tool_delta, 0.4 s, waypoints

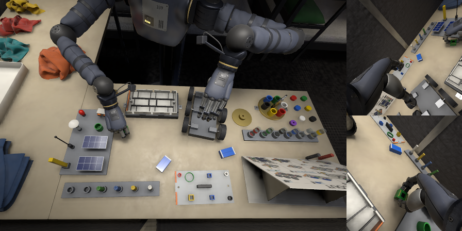R -180 709 291, 0 100 0, 37 0 -93, 26, tips 15 27 124, 23 67 125, 6 67 125, -10 40 60, -21 40 54. L 149 491 310, 0 100 0, 39 0 92, 96, tips 15 12 123, 21 -106 124, 4 -106 125, -13 -107 122, -28 -104 102. Base. Camera 744, 6 89 46, 100 -6 0

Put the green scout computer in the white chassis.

R499496494500500500485t501511497i499495499m500494498r500501497l500501498 L500500500
